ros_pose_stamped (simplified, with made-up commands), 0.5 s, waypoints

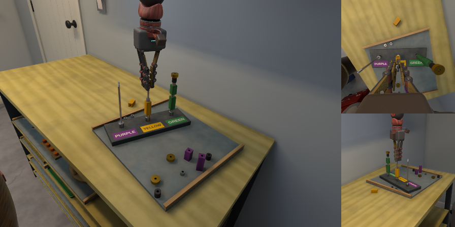R 641 -163 192, 0 1 -100, 87 -50 -1, 11. Base. Camera 107 -547 496, 74 40 -54, 51 -85 8
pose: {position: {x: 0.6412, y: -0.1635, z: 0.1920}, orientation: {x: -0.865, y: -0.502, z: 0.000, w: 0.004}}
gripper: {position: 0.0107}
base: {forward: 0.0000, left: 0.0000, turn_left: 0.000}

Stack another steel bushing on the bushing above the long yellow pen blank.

pose: {position: {x: 0.6412, y: -0.1635, z: 0.1900}, orientation: {x: -0.865, y: -0.502, z: -0.002, w: -0.002}}
gripper: {position: 0.0228}
base: {forward: 0.0001, left: 0.0000, turn_left: 0.000}
